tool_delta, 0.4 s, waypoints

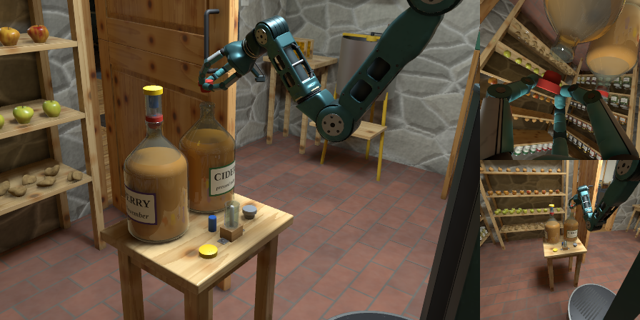R -84 279 1203, -77 62 12, -20 -7 -98, 26, tips 0 -48 154, 7 4 152, -7 4 152. Base. Camera 656, 1 39 92, 100 -3 0

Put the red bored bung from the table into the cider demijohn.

R509500506500497500485t500512496i494496496m506497496 B500500500
